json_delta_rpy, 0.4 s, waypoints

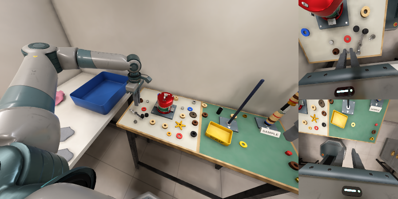R 435 -246 1048, 0 0 -100, 8 -100 0, 29. L 557 331 822, 0 0 -100, -100 -9 0, 14. Base. Camera 130 37 1319, 66 33 -68, 44 -90 0

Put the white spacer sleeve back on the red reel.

{"right": {"position": {"x": 0.0, "y": 0.2, "z": 0.0}}, "left": {"position": {"x": 3.2, "y": -20.1, "z": 53.2}, "rotation": {"roll": -0.1, "pitch": 0.0, "yaw": 21.8}, "grip": 0.00}, "base": {"forward": 0.0, "left": -0.1, "turn_left": 0.0}}
